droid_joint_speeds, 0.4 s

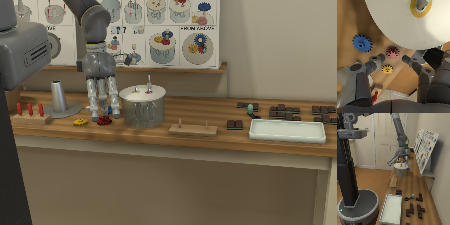R joints -20 62 -32 105 -114 -38 -58, 560 -63 56, -3 -2 -100, -95 -32 4, 45, tips 0 -35 176, 30 125 156, 0 33 178, -30 124 157. Torso joints 995. Camera -629 -432 523, 92 13 -38, 12 -99 -5

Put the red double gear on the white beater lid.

[0.05, 0.11, 0.07, -0.06, 0.05, 0.07, -0.07, 0.70, 0.000, 0.000, 0.000, 0.000, 0.000, 0.000, 0.000, 0.000, 0.000, 0.000, 0.000, 0.000, 0.000]
